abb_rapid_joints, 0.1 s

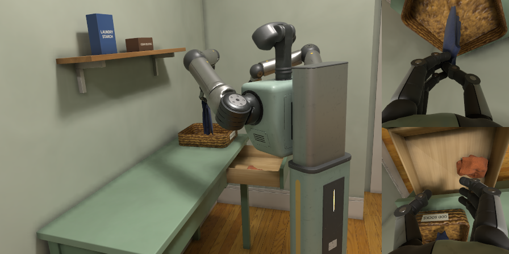R joints 128 42 -120 121 -73 21 40, 455 -215 905, 0 0 -100, -56 83 0, 56, tips 0 -38 145, 23 36 147, 0 36 147, -23 35 147. L joints 123 -2 -114 62 -59 21 59, 714 -78 1048, 45 -22 -87, 25 96 -11, 0, tips 0 3 142, 23 1 143, 0 -13 149, -23 0 144. Torso joints 607. Base. Camera -820 925 1362, 84 -48 -24, -51 -85 -8
T_ROB_R: MoveAbsJ [127.6,42.5,-120.2,121.3,-73.1,21.2,40.4], vmax, fine, tool0;
T_ROB_R: g_MoveTo 56.0;
T_ROB_R: Set_thumb [0.0,-37.5,145.2];
T_ROB_R: Set_index [23.0,35.8,146.9];
T_ROB_R: Set_middle [0.0,36.2,147.0];
T_ROB_R: Set_ring [-23.0,35.4,146.8];
T_ROB_L: MoveAbsJ [123.0,-1.7,-113.9,61.8,-58.8,21.0,59.4], vmax, fine, tool0;
T_ROB_L: g_MoveTo 0.0;
T_ROB_L: Set_thumb [0.0,3.1,142.4];
T_ROB_L: Set_index [23.0,0.7,143.1];
T_ROB_L: Set_middle [0.0,-12.8,148.7];
T_ROB_L: Set_ring [-23.0,0.2,143.5];
Set_torso [607.4];
Set_base [0.0,0.0,0.0];

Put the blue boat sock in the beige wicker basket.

T_ROB_R: MoveAbsJ [127.6,42.5,-120.2,121.5,-73.1,21.3,40.5], vmax, fine, tool0;
T_ROB_R: Set_thumb [0.0,-37.9,145.2];
T_ROB_R: Set_index [23.0,36.1,147.0];
T_ROB_R: Set_middle [0.0,36.1,147.1];
T_ROB_R: Set_ring [-23.0,35.8,146.9];
T_ROB_L: MoveAbsJ [120.0,-4.6,-117.7,59.2,-56.7,23.3,59.6], vmax, fine, tool0;
T_ROB_L: Set_thumb [0.0,-5.8,137.5];
T_ROB_L: Set_index [23.0,1.0,142.9];
T_ROB_L: Set_middle [0.0,1.6,143.3];
T_ROB_L: Set_ring [-23.0,0.4,142.9];
Set_base [0.0,0.1,0.0];
